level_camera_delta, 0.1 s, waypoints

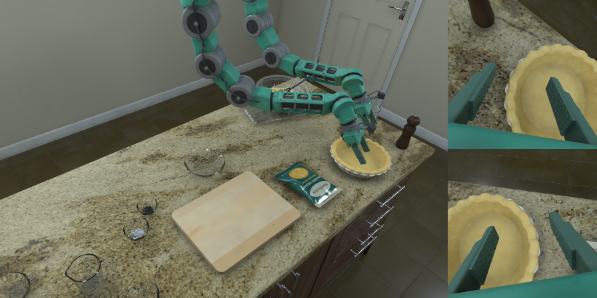R 590 864 998, 54 80 -27, -46 0 -89, 74. L 690 864 1193, 53 80 -28, -45 -1 -89, 74. Base. Camera 994, 2 65 76, 100 -3 0

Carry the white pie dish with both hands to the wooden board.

R500504500500500501500 L500504500500500500500 B500500500
